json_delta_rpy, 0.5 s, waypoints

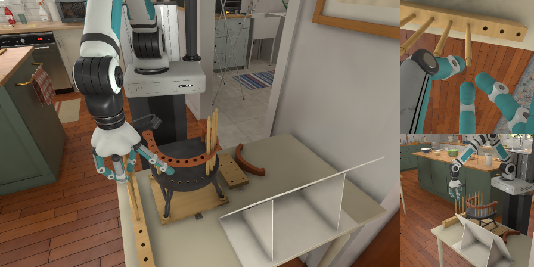R 574 -64 262, 0 -1 -100, 86 -52 0, 19, tips 0 -18 146, 112 -36 130, 10 14 146, -10 15 147, -113 -37 129. Base. Camera 996 66 662, -81 12 -58, 15 99 0

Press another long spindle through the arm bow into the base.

{"arm": {"position": {"x": 0.9, "y": 1.3, "z": -62.7}, "thumb": {"thumb_x": 0.0, "thumb_y": -0.3, "thumb_z": 0.0}, "index": {"index_x": 1.9, "index_y": -0.7, "index_z": -2.0}, "middle": {"middle_x": -0.4, "middle_y": 0.3, "middle_z": -0.7}, "ring": {"ring_x": 0.5, "ring_y": -1.0, "ring_z": 0.0}, "little": {"little_x": -0.1, "little_y": 0.0, "little_z": -0.1}}}
